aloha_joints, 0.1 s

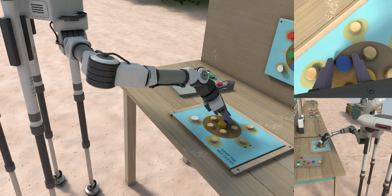R joints 46 92 -103 99 -121 46 51, 895 68 35, 62 20 -76, 30 -95 0, 36. Torso joints 648. Base. Camera 866 -817 570, -30 82 -49, 93 35 3
[0.802, 1.606, -1.790, 1.726, -2.115, 0.811, 0.889, 0.33, 0.648, 0.000, 0.000, 0.000]

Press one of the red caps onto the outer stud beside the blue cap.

[0.803, 1.613, -1.785, 1.730, -2.106, 0.816, 0.887, 0.33, 0.648, 0.000, 0.000, 0.000]
